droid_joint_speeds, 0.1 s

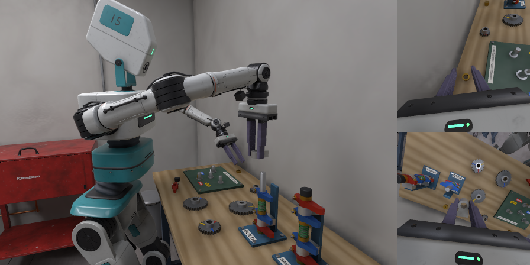R joints 107 22 -95 64 -76 99 3, 563 -154 255, -1 0 -100, -63 78 0, 31. L joints 93 79 -119 95 -50 30 -59, 523 358 62, 50 -50 -71, -70 -71 0, 46. Torso joints 354. Base. Camera 481 -966 491, -13 97 -20, 99 13 -3

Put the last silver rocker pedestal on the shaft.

[-0.01, 0.24, -0.09, -0.13, -0.13, 0.01, 0.12, 1.00, -0.02, 0.00, 0.01, -0.02, 0.04, 0.01, -0.04, 0.64, 0.000, 0.000, 0.000, 0.00]
